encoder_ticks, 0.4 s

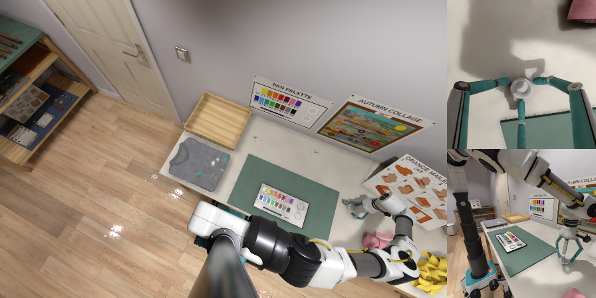R joints 36 69 -67 47 -84 58 14, 416 -663 820, 0 0 -100, -76 65 0, 54, tips 0 -34 199, 28 16 199, -28 16 199. Torso joints 539. Base. Camera 25 8 2038, 33 15 -93, 40 -92 -1
2462,2830,1291,2588,1090,2708,2207,54,0,-34,199,28,16,199,-28,16,199,539,0,0,2048

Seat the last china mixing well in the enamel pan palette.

2459,2826,1291,2583,1090,2702,2205,32,0,-24,198,18,11,199,-20,11,198,539,0,0,2048
